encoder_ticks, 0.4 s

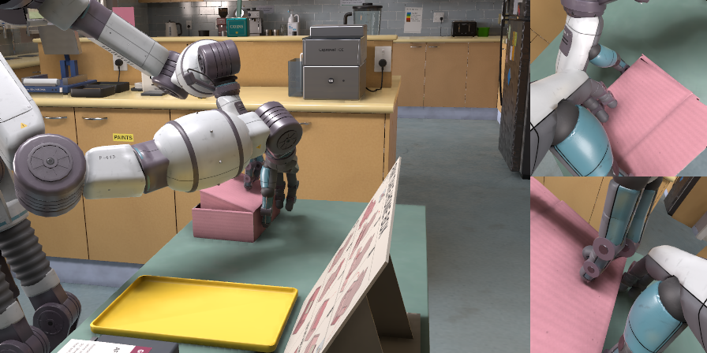R joints 49 21 -44 85 67 -73 -39, 656 24 822, -11 4 -99, 21 98 2, 98, tips 21 -2 153, 30 118 155, 6 117 154. L joints 57 39 -60 117 48 -90 42, 534 71 908, -35 12 -93, -86 36 37, 106, tips 21 2 153, 30 -132 151, 6 -117 154. Torso joints 541. Base. Camera 820 -1329 1269, -13 96 -26, 99 13 -2
2609,2286,1544,3010,2815,1222,1600,98,21,-2,153,30,118,155,6,117,154,2695,2491,1363,3382,2595,1022,2530,106,21,2,153,30,-132,151,6,-117,154,541,0,0,2048

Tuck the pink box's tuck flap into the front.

2609,2286,1544,3010,2815,1222,1600,98,21,-1,153,29,118,155,6,117,154,2664,2472,1359,3422,2473,998,2684,101,21,2,153,29,-118,155,6,-119,155,541,0,0,2048
